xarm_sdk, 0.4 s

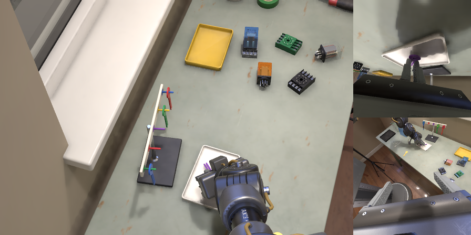R 463 0 376, -12 72 -68, 99 16 -1, 110. L 528 520 27, 63 0 -78, 1 100 1, 8. Camera -34 809 1191, 52 -20 -83, -43 -90 -6
right.set_servo_cartesian([463.2, 0.2, 376.5, -179.2, -47.2, 98.4])
right.set_gripper_position(850)
left.set_servo_cartesian([528.2, 519.6, 26.7, 179.6, 38.8, 178.9])
left.set_gripper_position(61)

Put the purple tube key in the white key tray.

right.set_servo_cartesian([463.3, 0.1, 376.4, -179.2, -47.2, 98.4])
left.set_servo_cartesian([527.5, 520.0, 22.4, 179.6, 38.8, 178.9])
left.set_gripper_position(0)
